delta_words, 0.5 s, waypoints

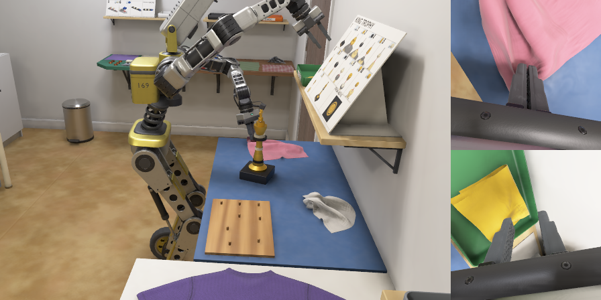R 373 238 1560, 66 75 -6, 74 -67 -7, 33. L 145 710 1756, 25 94 -24, -67 -1 -74, 1. Base. Camera 751, 1 41 91, 100 -2 0

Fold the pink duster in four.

L left 17 down 2 away 11 tipaway 0 close 1 B500500500
